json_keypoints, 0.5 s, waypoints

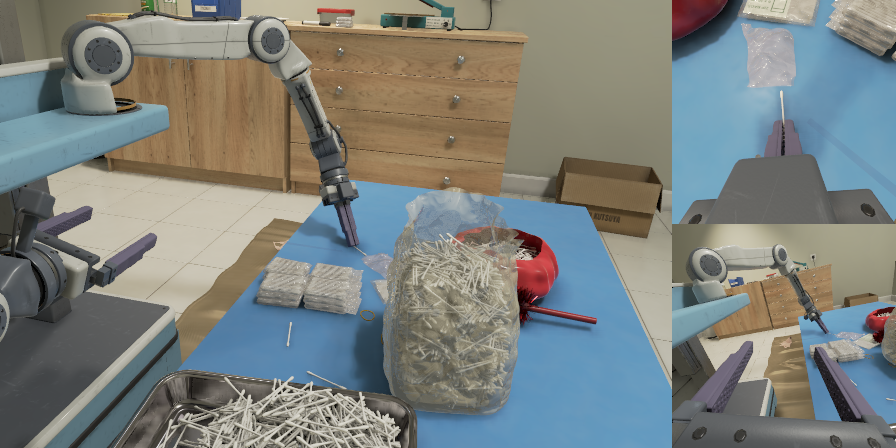R 526 -149 265, -7 99 -7, 95 5 -30, 80. L 706 451 15, 41 -40 -82, -70 -71 0, 2. Camera 948 -687 543, -22 90 -39, 97 26 4
{"right": {"points": [535.0, -268.8, 273.3, 478.8, -151.8, 279.9, 574.1, -147.0, 249.9]}, "left": {"points": [657.0, 499.5, 113.0, 698.8, 443.7, 14.7, 714.0, 459.1, 14.7]}}

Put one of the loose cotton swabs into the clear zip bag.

{"right": {"points": [535.2, -268.7, 273.3, 478.9, -151.7, 279.9, 574.2, -147.0, 249.8]}, "left": {"points": [663.8, 493.4, 113.0, 704.6, 436.9, 14.6, 721.5, 454.1, 14.7]}}
